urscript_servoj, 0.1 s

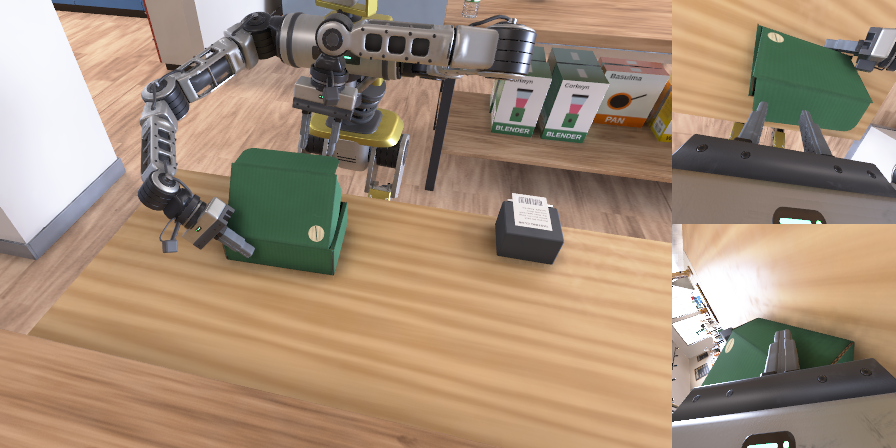R joints 73 30 -83 63 -53 65 -169, 538 -58 57, -9 76 -65, 7 -64 -76, 0. L joints 116 31 -92 112 -73 83 -91, 383 49 241, 15 -13 -98, 12 -98 15, 45. Torso joints 357. Base. Camera 1070 308 711, -69 -22 -68, -31 95 0
servoj([1.2758, 0.5254, -1.4465, 1.1018, -0.9325, 1.1326, -2.9414]) # right
rq_move(255) # right
servoj([2.0259, 0.5376, -1.6087, 1.9533, -1.2672, 1.4550, -1.5856]) # left
rq_move(151) # left
set_torso([0.357])
set_base([0.000, 0.000, 0.0000])

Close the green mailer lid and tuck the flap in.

servoj([1.2746, 0.5235, -1.4497, 1.1165, -0.9376, 1.1199, -2.9288]) # right
servoj([2.0622, 0.3099, -1.6438, 1.7858, -1.2550, 1.5364, -1.5328]) # left
set_base([0.000, 0.000, -0.0001])
